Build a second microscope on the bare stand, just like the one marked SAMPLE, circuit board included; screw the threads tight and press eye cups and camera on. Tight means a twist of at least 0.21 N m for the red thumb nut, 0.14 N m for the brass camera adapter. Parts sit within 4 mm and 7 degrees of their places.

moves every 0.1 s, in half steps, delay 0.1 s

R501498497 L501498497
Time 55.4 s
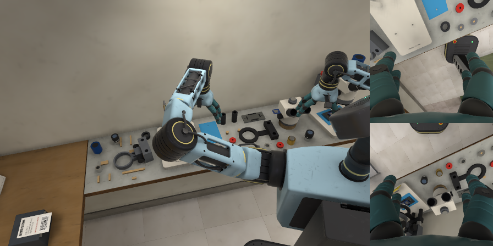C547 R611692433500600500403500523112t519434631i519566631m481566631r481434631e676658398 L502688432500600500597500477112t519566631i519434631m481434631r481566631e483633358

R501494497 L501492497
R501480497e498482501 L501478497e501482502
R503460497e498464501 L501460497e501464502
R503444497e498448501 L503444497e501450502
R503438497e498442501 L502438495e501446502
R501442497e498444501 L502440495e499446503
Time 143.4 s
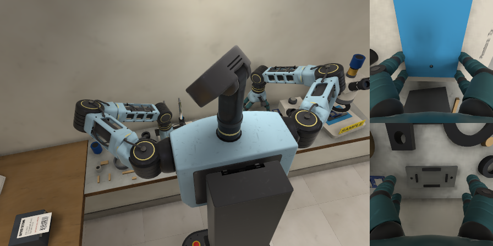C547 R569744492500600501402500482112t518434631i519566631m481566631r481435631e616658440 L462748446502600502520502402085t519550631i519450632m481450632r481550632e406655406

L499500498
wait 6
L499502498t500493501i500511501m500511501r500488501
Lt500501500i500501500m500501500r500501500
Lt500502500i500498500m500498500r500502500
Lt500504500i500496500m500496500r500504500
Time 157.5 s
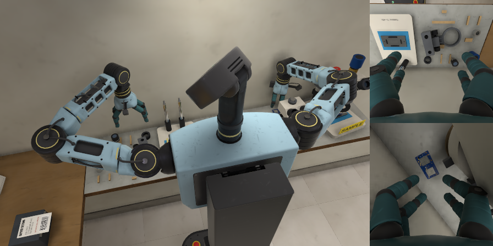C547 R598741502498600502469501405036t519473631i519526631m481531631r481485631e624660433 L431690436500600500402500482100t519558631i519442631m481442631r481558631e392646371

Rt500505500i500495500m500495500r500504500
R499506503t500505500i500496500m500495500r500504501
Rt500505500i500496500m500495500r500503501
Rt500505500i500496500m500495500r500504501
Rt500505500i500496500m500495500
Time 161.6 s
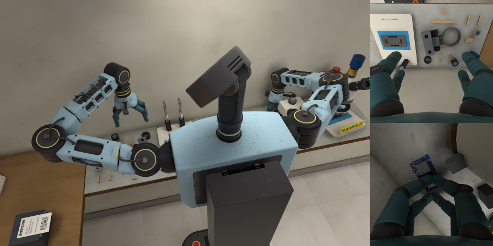C547 R594754501499600501470501404000t519497630i519507631m481507631r481496631e620665436 L431690436500600500402500482100t519558631i519442631m481442631r481558631e392646371

R448500487498490501500
R448500485499488503500
R446502486501488502500
R448500485501488502500
R448500485500488500500
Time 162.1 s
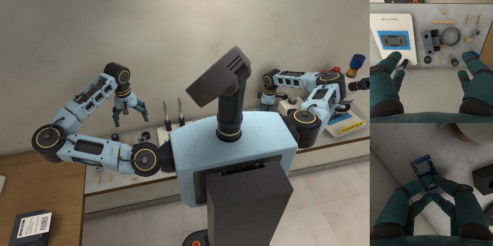C547 R583754499499600501477501403000t519497631i519507631m481507631r481496631e618666437 L431690436500600500402500482100t519558631i519442631m481442631r481558631e392646371

R448502485498488501500
R449502483500488500500
R449502478
R452500473
R453502471
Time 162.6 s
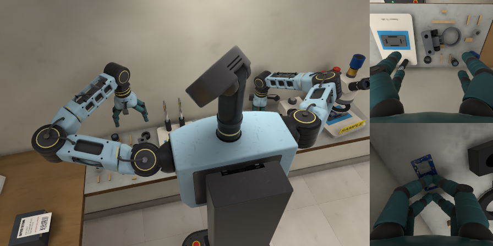C547 R573754496499600501485501401000t519497631i519507631m481507631r481496631e616666439 L431690436500600500402500482100t519558631i519442631m481442631r481558631e392646371

R457502469498498501500
R459502470
R464502473
R469502479
R475502484
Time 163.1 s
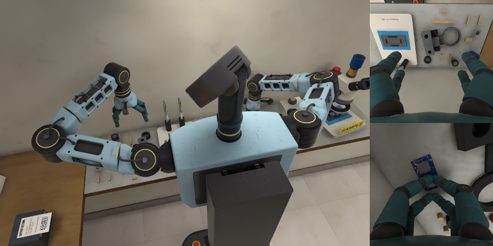C547 R564754490499600500486500401000t519497631i519507631m481507631r481496631e614666441 L431690436500600500402500482100t519558631i519442631m481442631r481558631e392646371

R483502489
R489502493
hold
hold
hold
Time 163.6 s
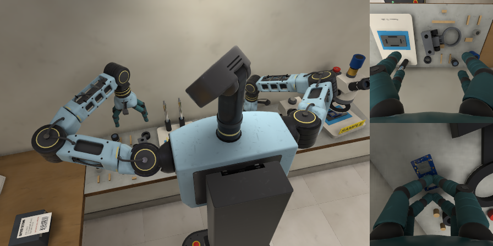C547 R561754489499600500486500401000t519497631i519507631m481507631r481496631e613666441 L431690436500600500402500482100t519558631i519442631m481442631r481558631e392646371

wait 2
R501490497t500516491i500474484m500475485r500525484
R503482497501498502500t500526482i500462469m500462470r500537469
R506466498501486502500t500529477i500458461m500458462r500541461
R510456498500472500500t500528479i500459464m500459464r500540463
R520464497499458498500t500511494i500474484m500474484r500524484
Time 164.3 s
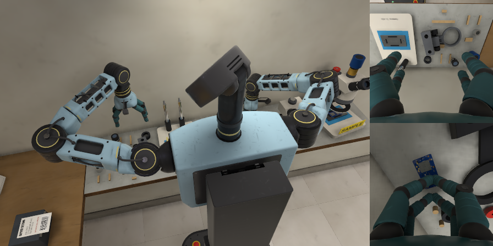C547 R561751489498600500489500401000t519498629i519507631m481506631r481497630e614666441 L431690436500600500402500482100t519558631i519442631m481442631r481558631e392646371

R528480496499450498500t500470507i500519505m500520505r500478506
R532498495499456498500t500447505i500555502m500555502r500441502
R528508496500466500500t500444501i500560500m500557500r500438500
R519508495500480500500t500462494m500543495r500455495
R509506497t500483495m500520495
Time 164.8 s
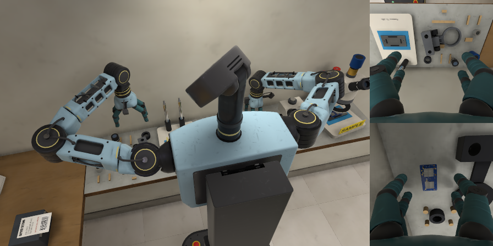C547 R566748488499600500518500402093t519444635i519554635m481553635r481446635e617664438 L431690436500600500402500482100t519558631i519442631m481442631r481558631e392646370

hold
hold
Ri500501500
hold
hold
hold
R499498498
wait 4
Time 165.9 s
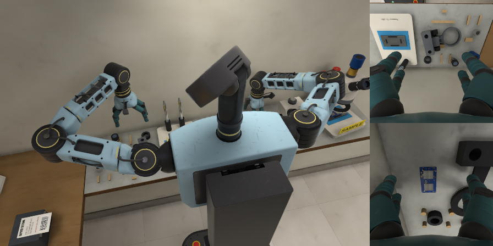C547 R567748488499600500521500402112t519434631i519566631m481566631r481434631e618664438 L431690436500600500402500482100t519558631i519442631m481442631r481558631e392646370

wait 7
Rt500512500i500488500m500488500r500512500
hold
Rt500511500i500489500m500489500r500511500
Rt500510499i500490499m500490499r500511499
Rt500511498i500490500m500489500r500511499
Rt500511492i500490496m500489495r500511493
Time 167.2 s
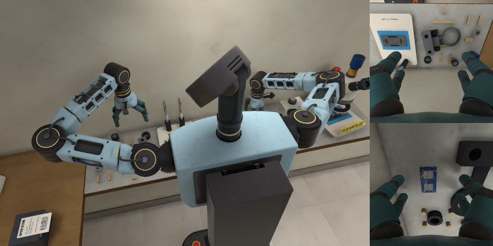C547 R567748488499600500521500402090t519447631i519554632m481554632r481447631e618664438 L431690436500600500402500482100t519558631i519442631m481442631r481558631e392646370

Rt500515484i500489489m500488488r500514486
Rt500515484i500485484m500483482r500516483
Rt500512487i500485484m500486485r500513486
Rt500509492i500488488m500490489r500510490
Rt500508496i500491492m500492493r500508494
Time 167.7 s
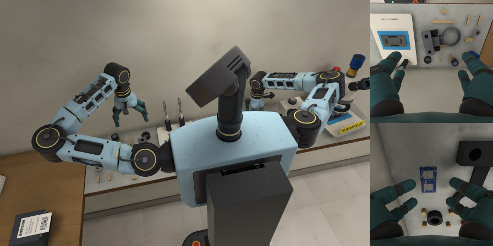C547 R567748488499600500521500402045t519472613i519532618m481531616r481470615e618664438 L431690436500600500402500482100t519558631i519442631m481442631r481558631e392646370

Rt500509498i500492495m500492495r500508496
Rt500506499i500491497m500491497r500508498
Rt500503499i500498498m500498498r500502498
Rt500508496i500490494m500490494r500510494
Rt500503499i500495498m500496498r500504498
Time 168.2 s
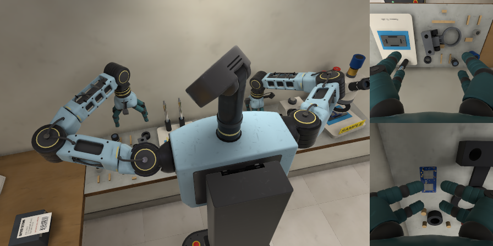C547 R567748488499600500521500402022t519482609i519520609m481520609r481480609e618664438 L431690436500600500402500482100t519558631i519442631m481442631r481558631e392646370

Rt500506496i500489494m500489494r500511494
Rt500496502i500501503m500502503r500498503
hold
Rt500496503i500505504
R499502498
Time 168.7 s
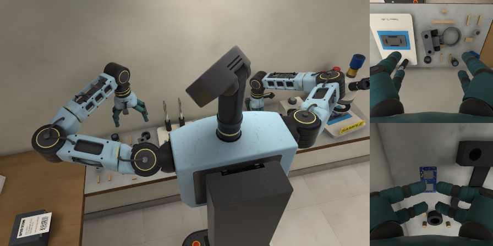C547 R567748488499600500521500402014t519484608i519514607m481515607r481486607e618664438 L431690436500600500402500482100t519558631i519442631m481442631r481558631e392646370

R499506503m500501501
R500516504502500499500
R498528507
R500538506501500497500
R499544503
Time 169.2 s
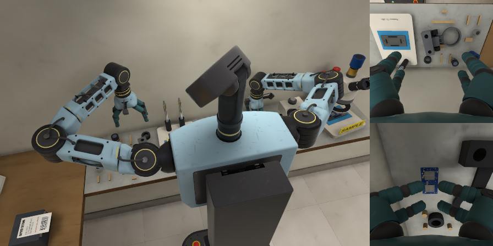C547 R567751489500600500521500402017t519483609i519517609m481517609r481483609e617665439 L431690436500600500402500482100t519558631i519442631m481442631r481558631e392646370

R500542500
R499534498e488508507
R502520499
hold
hold
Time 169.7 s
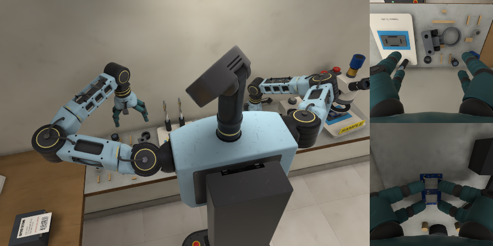C547 R567758490500600500521500402018t519483609i519517609m481517609r481483609e614668440 L431690436500600500402500482100t519558631i519442631m481442631r481558631e392646370

hold
hold
R499500498
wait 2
R501500497
hold
R501502497t500505500i500495500m500495500r500505500
hold
Rt500505500i500495500m500495500r500505500
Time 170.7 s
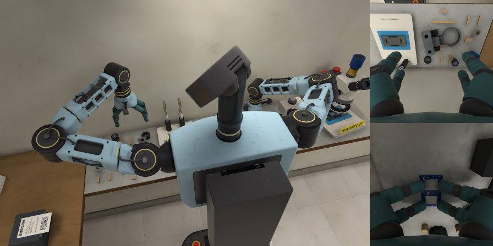C547 R567759490500600500521500402016t519484609i519516609m481516609r481484609e614668441 L431690436500600500402500482100t519558631i519442631m481442631r481558631e392646370

Rt500505500i500495500m500495500r500505500
Rt500501500i500499500m500499500r500501500
Rt500502498i500497497m500497497r500503498
Rt500503496i500494495m500494495r500505496
Rt500504496i500493494m500493494r500506495
R502502499i500493495m500493495
hold
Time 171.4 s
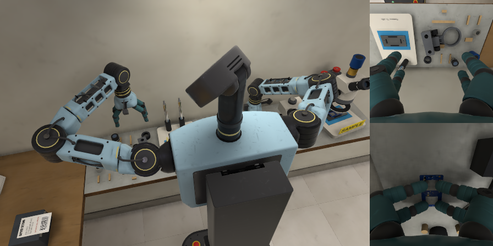C547 R566759490500600500521500402009t519488609i519513609m481513609r481488609e614668441 L431690436500600500402500482100t519558631i519442631m481442631r481558631e392646370

hold
R501500497
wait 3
R501494497
R501488497
R500480500
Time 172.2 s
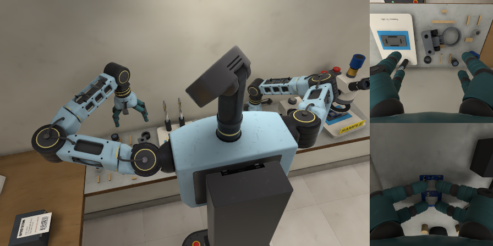C547 R567759489500600500521500402009t519487609i519513609m481513609r481487609e614668441 L431690436500600500402500482100t519558631i519442631m481442631r481558631e392646370

R499474498
R497468499
R494462496
R479454489
R458448479
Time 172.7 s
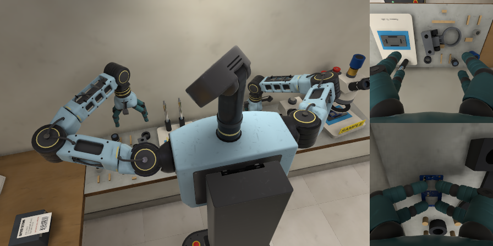C547 R566754490500600500521500402009t519487609i519513609m481513609r481487609e615666440 L431690436500600500402500482100t519558631i519442631m481442631r481558631e392646370

R430446466
R404450454
R389458447e455486529
R380468442e442490534
R376476441e430494536
